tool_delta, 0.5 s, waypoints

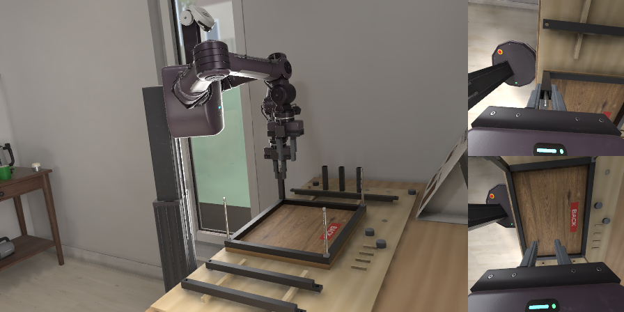R 150 291 1279, 0 100 1, 86 1 -51, 34. L 148 423 1532, 0 100 0, 86 0 -51, 20. Base. Camera 564, -2 21 98, 100 9 0

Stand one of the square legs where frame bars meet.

R500500500500500500500 L500500501500500500511 B500500500
